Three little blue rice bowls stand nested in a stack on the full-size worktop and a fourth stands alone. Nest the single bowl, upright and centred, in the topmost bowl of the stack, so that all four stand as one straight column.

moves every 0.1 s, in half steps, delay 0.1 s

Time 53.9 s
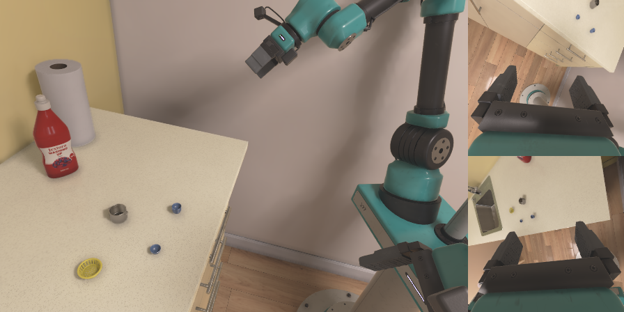C537 R521567434435573481525545586094 L551583293443578524498469595094

hold
R496504494503496499500
R490512482505492498494
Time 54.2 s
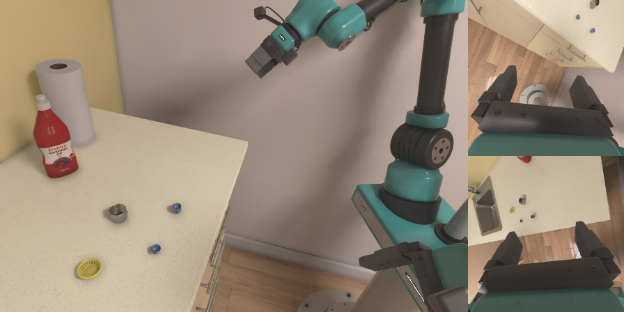C537 R520567433435573481525544586094 L551583293443578524498469595094

R483522466508490497500
R475532449509486495493
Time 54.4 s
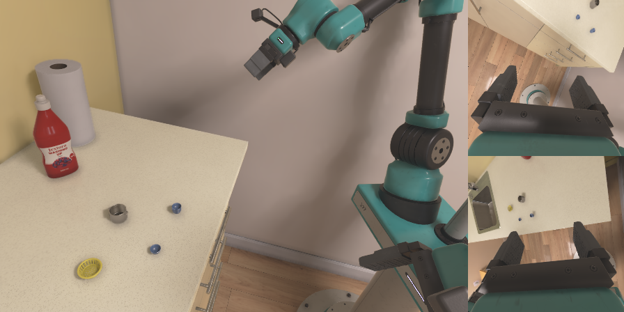C537 R519569431436575481522542588088 L551583293443578524498469595094

R468544435511482496500
R463550428511482494494
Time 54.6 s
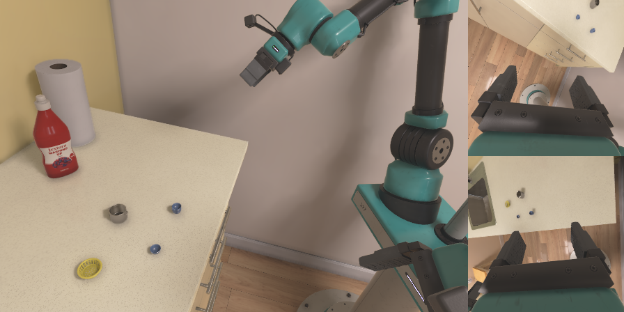C537 R516573424439576480518538591081 L551583293443578524498469595094

R460552424513482495500
R461554423513480495493
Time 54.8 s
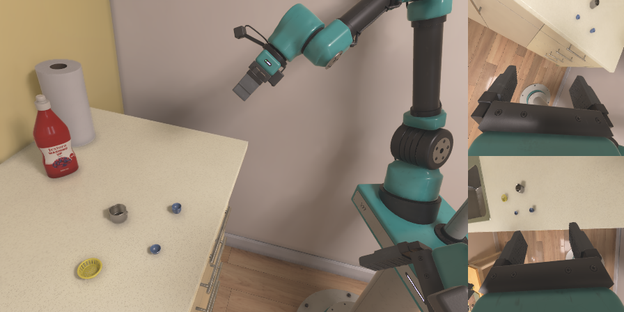C537 R512579416442579479512533593075 L551583293443578524498470595094

R462554425513478495500
R462556425514478493493
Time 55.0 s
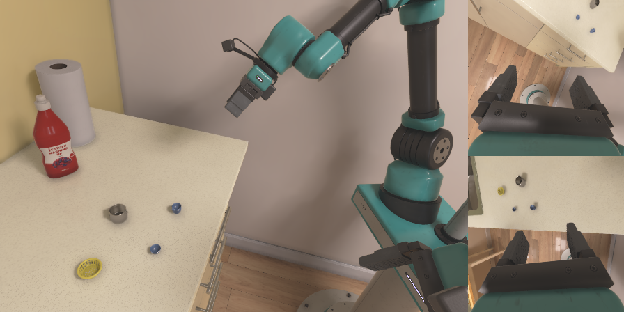C537 R507585408445581479505528596068 L551583293443578524498470595094

R462556425514478493500
R462558425514478493494
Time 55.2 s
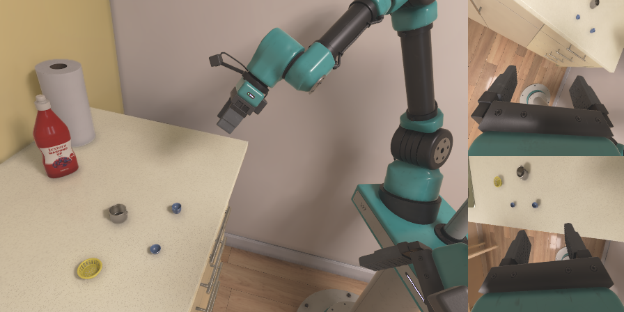C537 R503591399449584479497523597060 L551583293443578524498470595094

R463556428513478495500
R461558427513478495493
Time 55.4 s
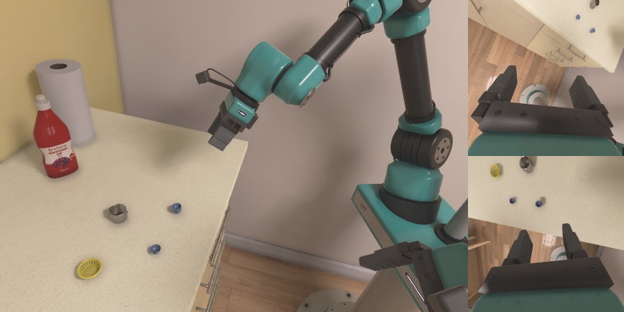C537 R499598391453586480490517598054 L551583293443578524498470595094

R463558428513480495500
R465560429513480495495
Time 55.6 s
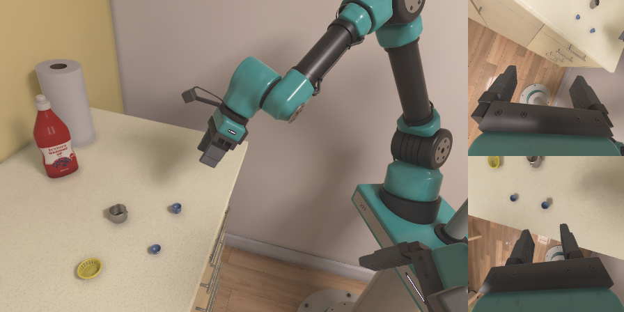C537 R495604383456588480482513598047 L551583293443578524498470595094

R466560431513480495500
R468556437513482495500
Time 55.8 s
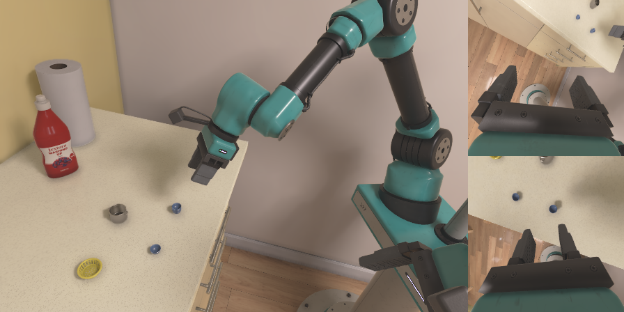C537 R491611375460590482474508596042 L551583293443578524498470595094

R472550445511484496500
R477542454508486497500
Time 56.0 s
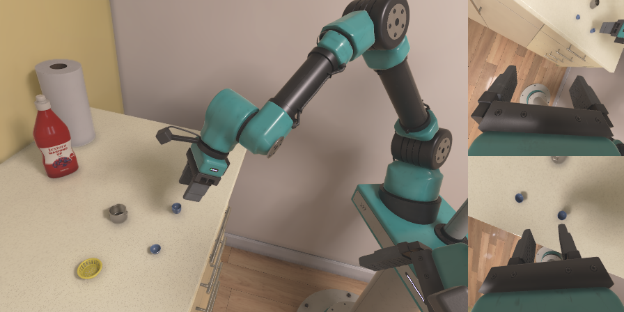C537 R487617368463591484468504595042 L551583293443578524498470595094

R484530468508490497500
R487522476505492498500
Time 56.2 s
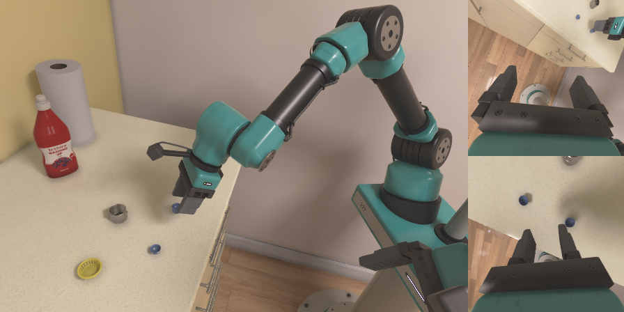C537 R485621364465592485464501593042 L551583293443578524498470595094

R492512488
hold
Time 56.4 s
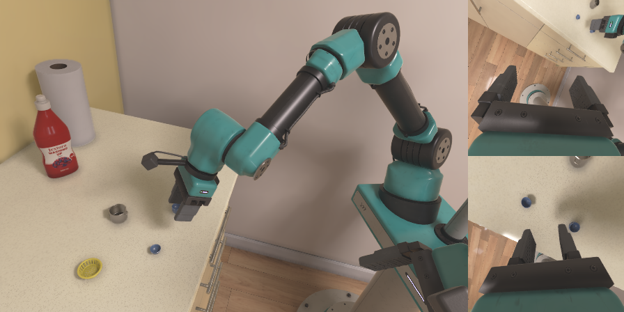C537 R484623362466593485461500592042 L551583293443578524498469595094

hold
R498500499
R490502489
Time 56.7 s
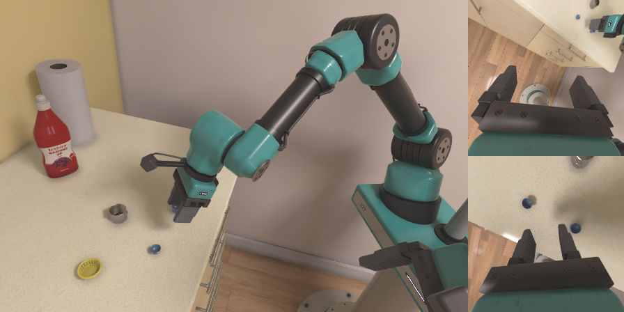C537 R484623362465593485461500592042 L551583293443578524498469595094

R479506475
R464510459
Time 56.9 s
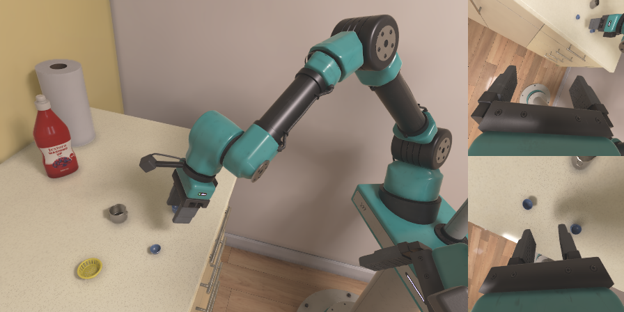C537 R483624361466593485461500592042 L551583293443578524498469595094

R454518448
R454526448
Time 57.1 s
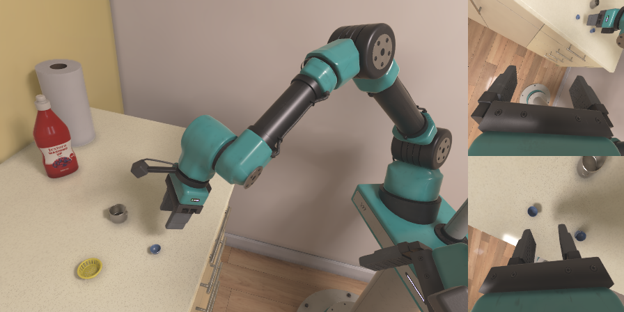C537 R479625356466593485461500592042 L551583293443578524498469595094

R463532456
R479530475
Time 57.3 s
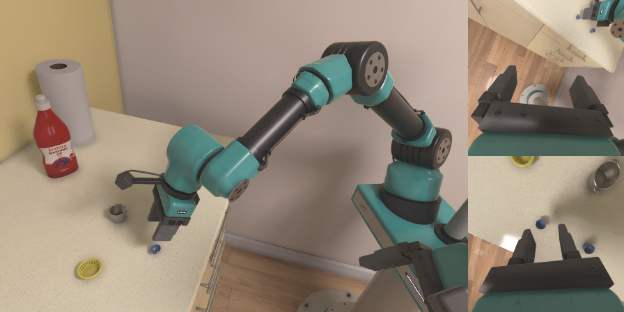C537 R474628350466593485461500592042 L551583293443578524498469595094

R490526489
R495514497
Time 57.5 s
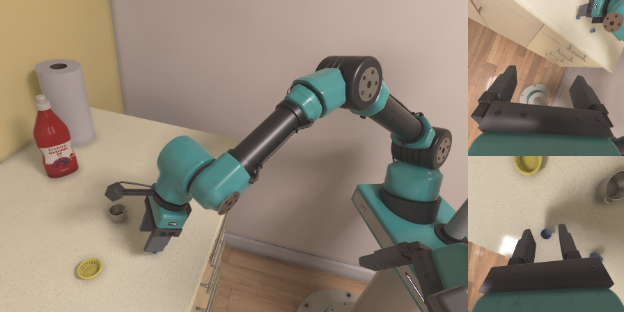C537 R471631347466593485461500592042 L551583293443578524498469595094

hold
hold
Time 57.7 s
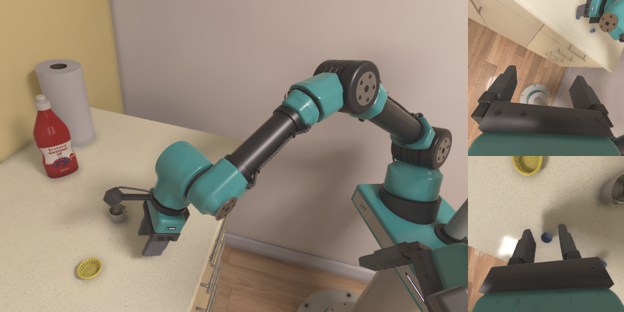C537 R471633347466593485461500592042 L551583293443578524498469595094

hold
R501508498500500500497
R501516498500500500496
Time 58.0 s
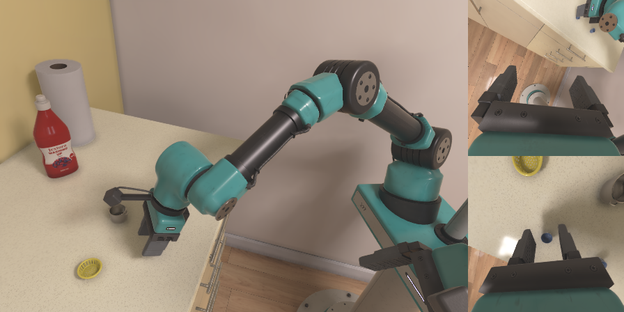C537 R470633347465593485461500592042 L551583293443578524498469595094

R503518499
R503514499500500500497
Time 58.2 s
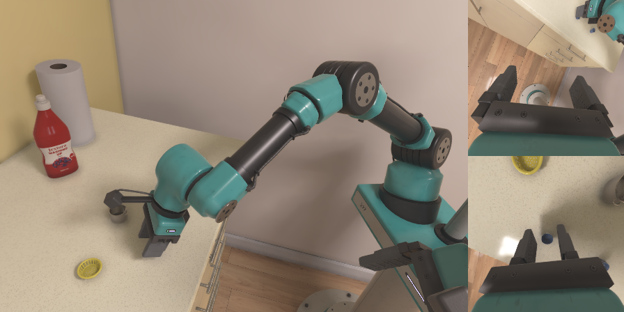C537 R471635347466593485461500592038 L551583293443578524498469595094

R500512500
R497508501500500500497
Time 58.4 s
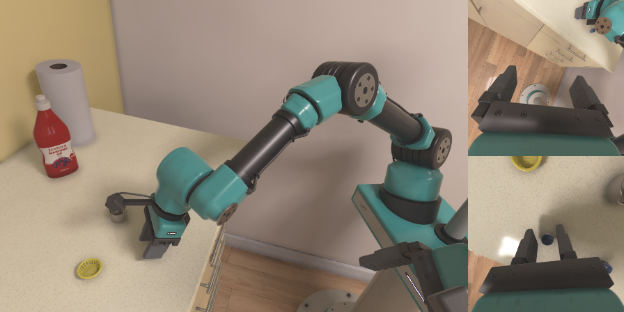C537 R471636347465593485461500592035 L551583293443578524498469595094

R500504500
hold
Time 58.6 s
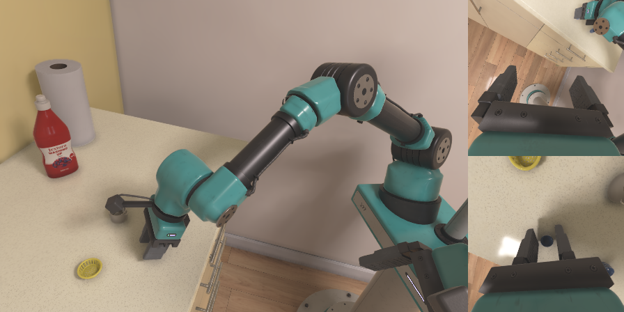C537 R471637347465593485461500592032 L551583293443578524498469595094

hold
R500500500500500500497
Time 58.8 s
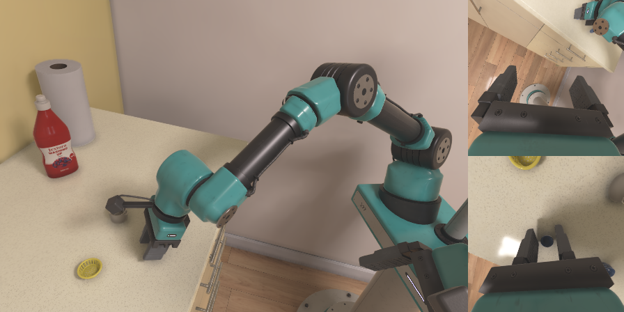C537 R471637347465593485461500592032 L551583293443578524498469595094

R500500500500500500496
R500500500500500500497
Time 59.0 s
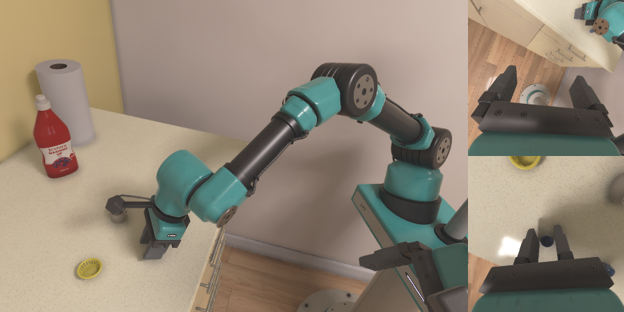C537 R471637347465593485461500592029 L551583293443578524498469595094

hold
R500500500500500500497
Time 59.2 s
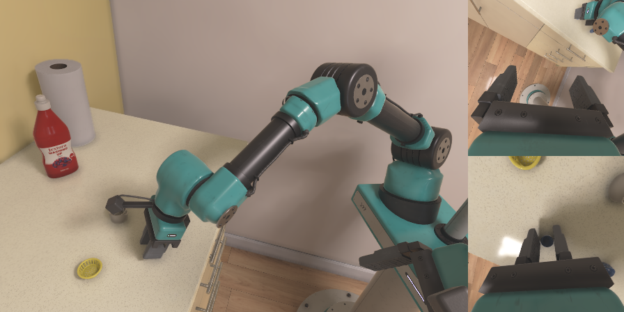C537 R471637347465593485461500592026 L551583293443578524498469595094

hold
R500500500500500500497
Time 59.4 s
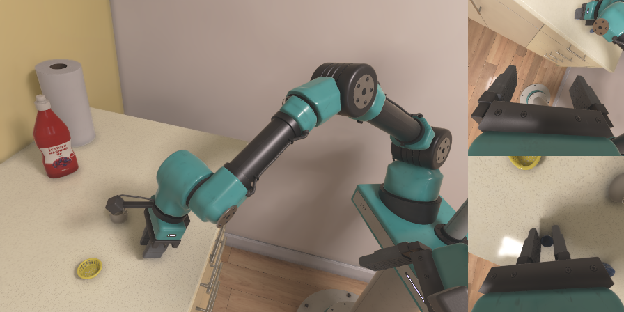C537 R471637347465593485461500592023 L551583293443578524498469595094

hold
hold
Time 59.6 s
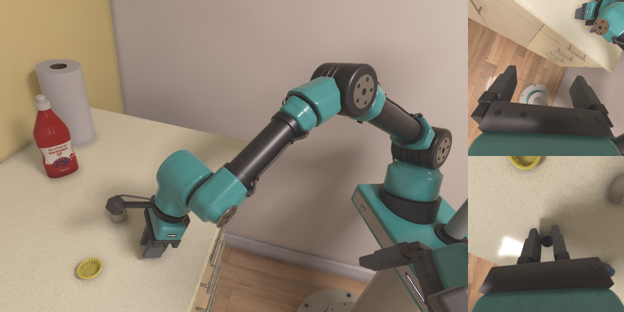C537 R471637347465593485461500592022 L551583293443578524498469595094

hold
R499488502
R500474504
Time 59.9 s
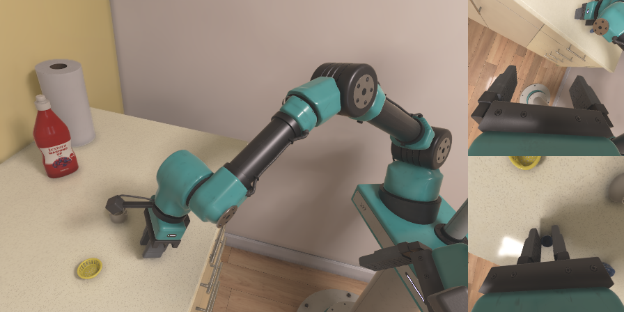C537 R471637347466593485461500592022 L551583293443578524498469595094

R506462516
R511454529
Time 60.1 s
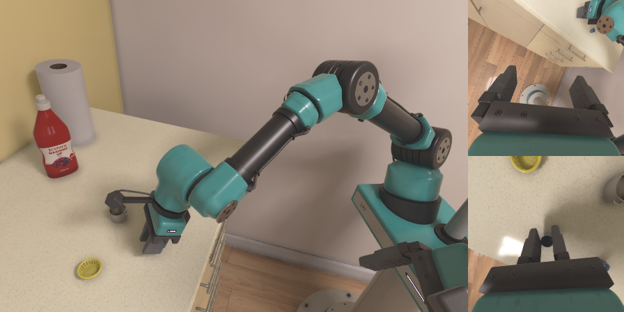C537 R471634347465593485461500592022 L551583293443578524498469595094

R518452552
R524460573
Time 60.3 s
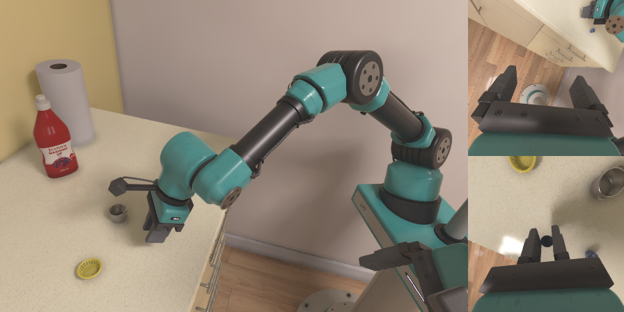C537 R473628351465593485461500592022 L551583293443578524498469595094

R525474584
R526488582
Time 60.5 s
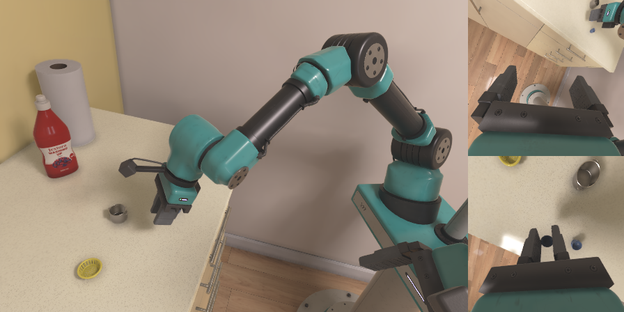C537 R475624360465593485461500592022 L551583293443578524498469595094

R523498570
R519506555
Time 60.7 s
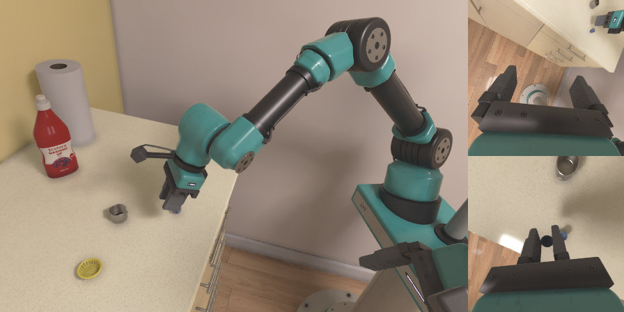C537 R478623369465593485461500592022 L551583293443578524498469595094

R515510540
R508508526
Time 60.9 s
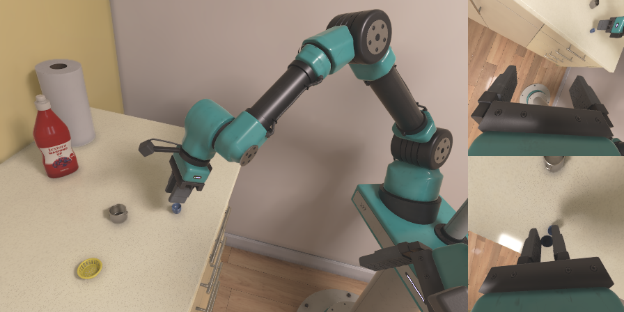C537 R480624375465593485461500592022 L551583293443578524498469595094

R505506513
hold
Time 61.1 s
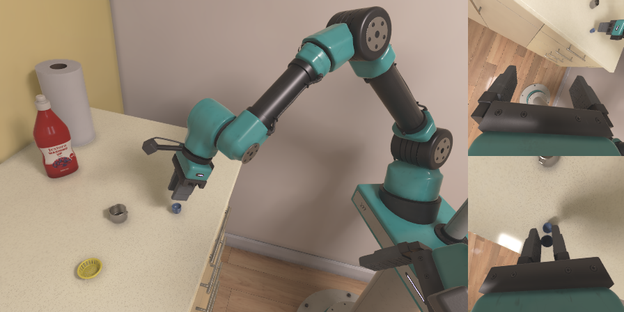C537 R481625377465593485461500592022 L551583293443578524498469595094

hold
hold
R491506496
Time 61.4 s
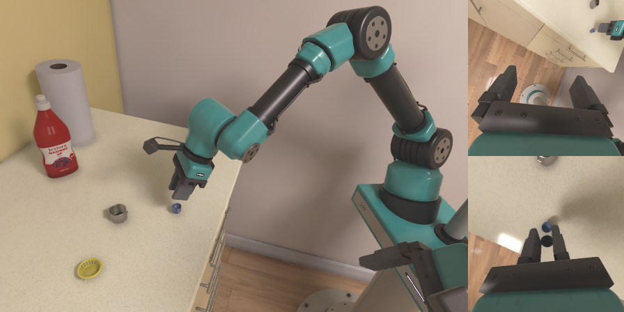C537 R481625377465593485461500592022 L551583293443578524498469595094

R484512492
R485520493
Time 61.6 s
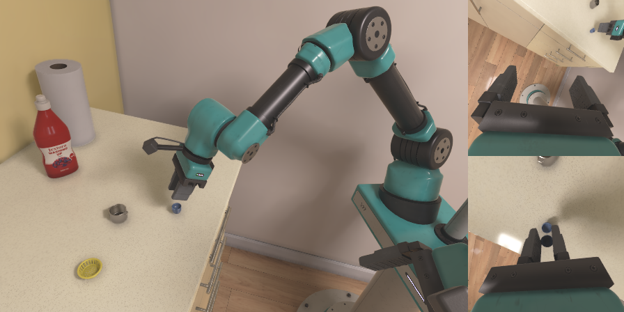C537 R480626377465593485461500592022 L551583293443578524498469595094

R491522496
R492522498
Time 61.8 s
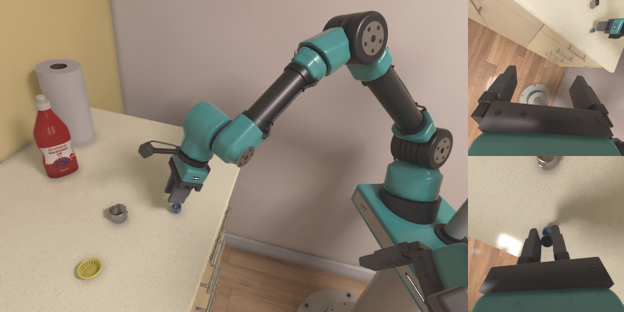C537 R479628376466593485461500592022 L551583293443578524498469595094

R496520498
R498516499
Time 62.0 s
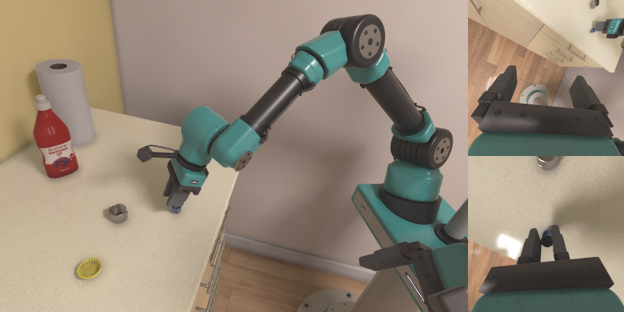C537 R478630376466593485461500592022 L551583293443578524498469595094

R500512500
R499510502
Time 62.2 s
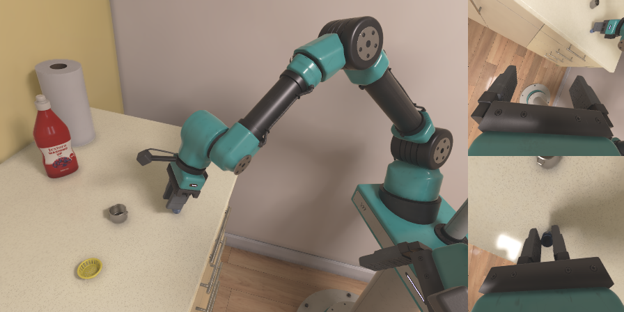C537 R478632376466593485461500592022 L551583293443578524498469595094

R500506500
R500504500
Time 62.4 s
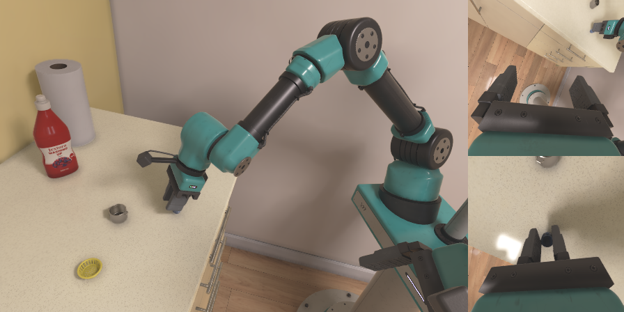C537 R478633376466593485461500592022 L551583293443578524498469595094

hold
hold
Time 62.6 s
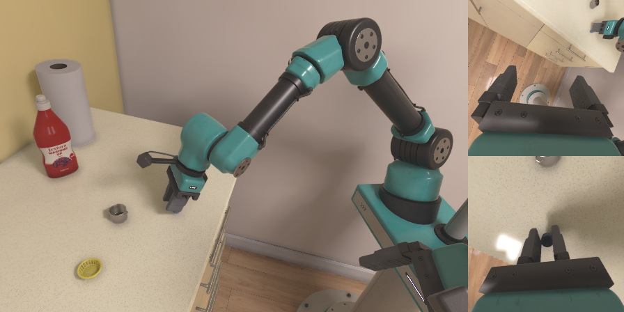C537 R478634376466593485461500592022 L551583293443578524498469595094

hold
R500500500500500500516
hold
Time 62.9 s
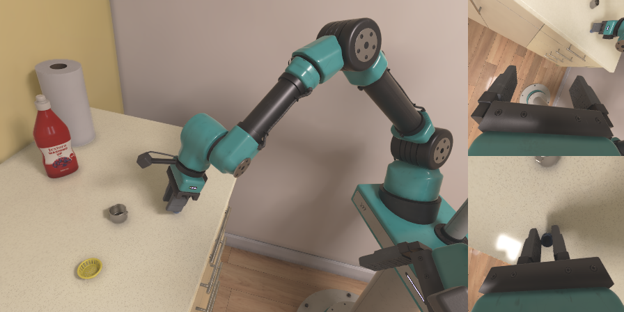C537 R478634376466593485461500592022 L551583293443578524498469595094

hold
hold
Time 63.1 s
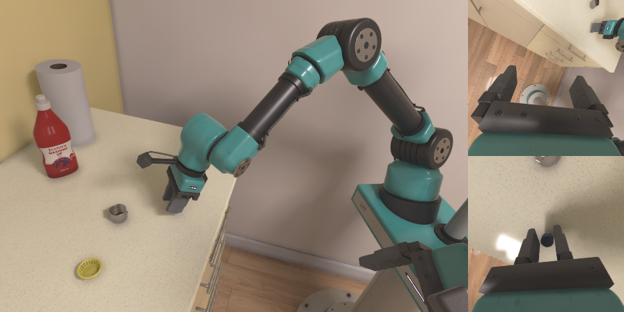C537 R478634376466593485461500592032 L551583293443578524498469595094

hold
hold
R502494501500500500505
